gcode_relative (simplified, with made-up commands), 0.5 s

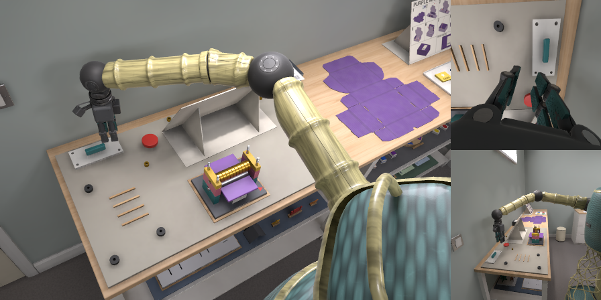R 921 -47 166, -1 0 -100, 88 -47 -1, 32. Base. Camera 130 248 1097, 43 -46 -78, -65 -76 10

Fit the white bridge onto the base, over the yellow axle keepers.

G91 G1 X57.5 Y31.9 Z-61.7 A-0.4 B-0.1 C15.8 S32.2
